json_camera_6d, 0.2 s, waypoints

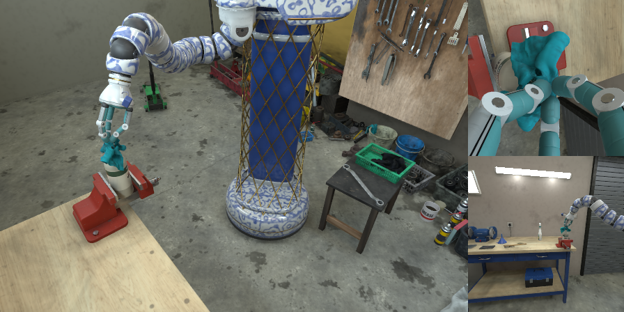R -353 -54 899, -22 96 17, -97 -20 -14, 5, tips 0 -3 148, 11 8 148, -10 10 147. Camera 779, 0 -80 -60
{"arm": {"position": [-0.353, -0.054, 0.899], "rotation": [0.106, 0.193, -0.975, -0.969, -0.198, -0.145], "gripper": 0.005, "thumb": [0.000, -0.003, 0.148], "index": [0.011, 0.008, 0.148], "middle": [-0.010, 0.010, 0.147]}}

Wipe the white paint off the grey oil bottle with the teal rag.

{"arm": {"position": [-0.353, -0.057, 0.903], "rotation": [0.106, 0.193, -0.975, -0.970, -0.198, -0.144], "gripper": 0.036, "thumb": [0.000, 0.026, 0.127], "index": [-0.023, -0.013, 0.119], "middle": [0.021, -0.013, 0.120]}}
